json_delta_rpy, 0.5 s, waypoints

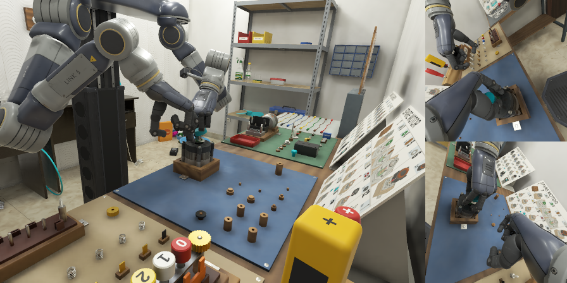R 407 -163 154, 0 0 -100, 58 81 0, 23, tips 16 21 106, 17 74 108, 6 44 74, -10 40 66, -21 39 60. L 360 -12 115, -2 6 -100, -17 98 6, 17, tips 16 -37 120, 30 -61 128, 6 -77 124, -10 -41 59, -21 -40 53. Base. Camera 764 -585 332, -49 82 -32, 85 53 6

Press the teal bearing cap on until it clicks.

{"right": {"position": {"x": -0.2, "y": 0.1, "z": 0.4}, "rotation": {"roll": 0.1, "pitch": 0.5, "yaw": 0.8}, "thumb": {"thumb_x": 0.1, "thumb_y": -0.9, "thumb_z": 1.0}, "index": {"index_x": -0.3, "index_y": 0.6, "index_z": -0.7}, "middle": {"middle_x": 0.0, "middle_y": 0.0, "middle_z": 0.1}, "ring": {"ring_x": -0.1, "ring_y": 0.1, "ring_z": -0.5}, "little": {"little_x": 0.2, "little_y": -0.4, "little_z": -0.7}}, "left": {"position": {"x": 2.4, "y": 0.3, "z": 9.2}, "rotation": {"roll": 0.1, "pitch": -0.5, "yaw": 0.0}, "grip": 0.70, "thumb": {"thumb_x": -3.7, "thumb_y": 32.3, "thumb_z": 2.4}, "index": {"index_x": -4.1, "index_y": -27.1, "index_z": -0.8}, "middle": {"middle_x": 0.0, "middle_y": -9.1, "middle_z": 1.0}, "ring": {"ring_x": 0.4, "ring_y": 0.2, "ring_z": 5.8}, "little": {"little_x": 0.7, "little_y": 1.3, "little_z": 6.1}}, "base": {"forward": 0.1, "left": 0.1, "turn_left": 0.0}}
